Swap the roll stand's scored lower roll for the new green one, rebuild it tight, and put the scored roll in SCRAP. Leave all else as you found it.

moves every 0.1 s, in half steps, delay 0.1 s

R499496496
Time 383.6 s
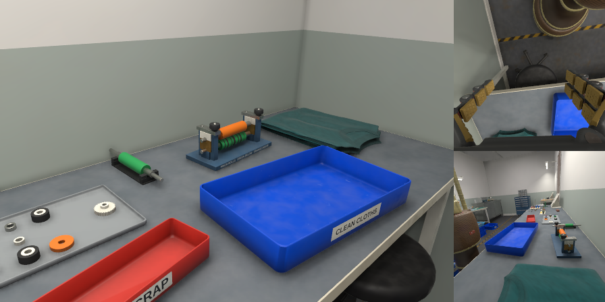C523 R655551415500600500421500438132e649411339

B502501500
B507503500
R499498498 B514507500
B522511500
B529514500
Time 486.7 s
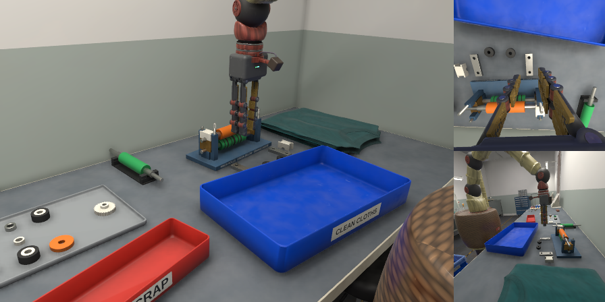C523 R512571467500600501434500425036e554440394

R438464533
R413488546
R405502549
R414508544
R444518527
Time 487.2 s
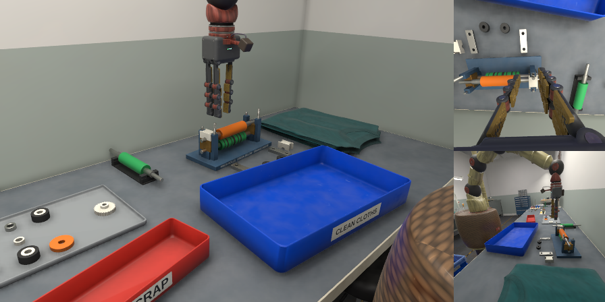C523 R494566477501600499434500425036e546446398

R472528512
R492522503
hold
hold
hold
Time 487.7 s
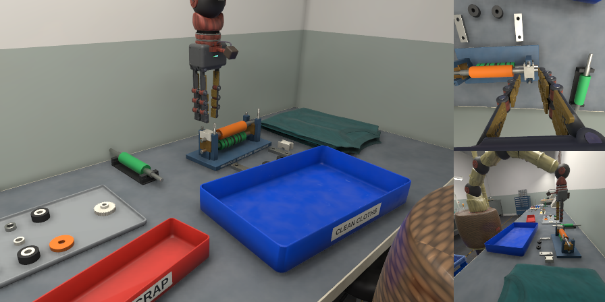C523 R488571480500600500434500425036e541454401

R504510499
R503524501
R502538499
R502540499
R501536497
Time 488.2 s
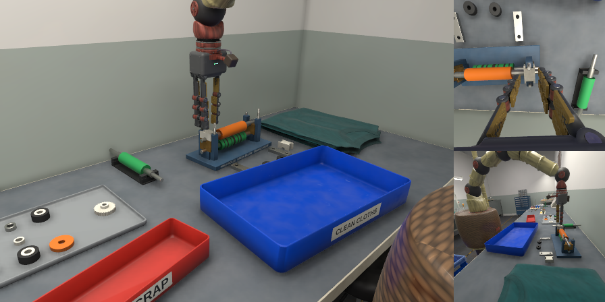C523 R488576480500600500434500425036e540457403

R504526499501500502477
R502514499
hold
R501498497
hold
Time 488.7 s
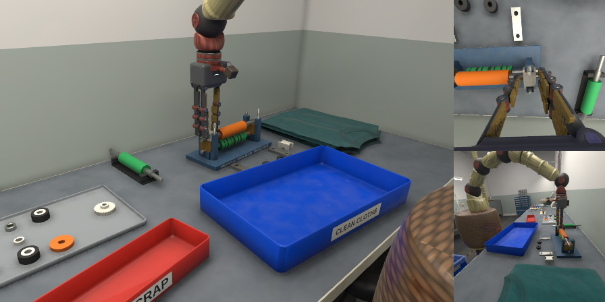C523 R488582480499600500434500425034e539460404

hold
hold
hold
hold
hold
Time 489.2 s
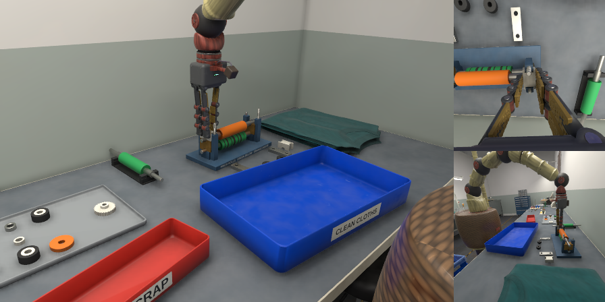C523 R488582480499600500434500425025e539460404

R502472499
R502446499
R502420499
R506418498
R523428498
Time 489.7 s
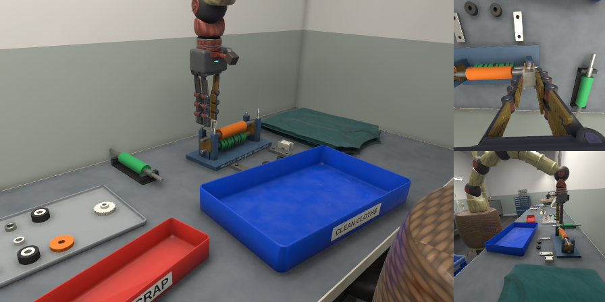C523 R488572480499600500434500425024e541455402

R547446496
R581470494
R609486495
R619506493
R609520495
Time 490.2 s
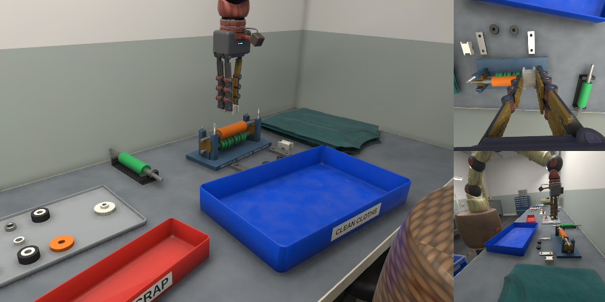C523 R505563479499600500434499425024e550444398

R575552496
R541586496
R513614495
R502620499
R499608498
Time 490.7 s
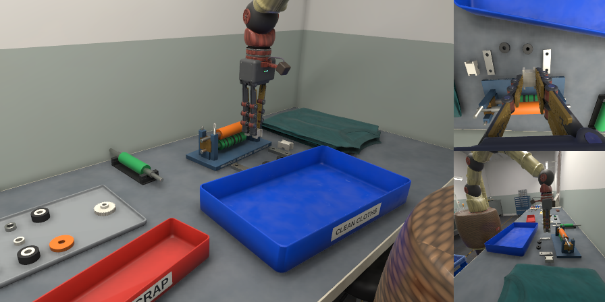C523 R519582479500600499434499425024e556447402

R501592496
R501560496
R501536496
R499512498
hold
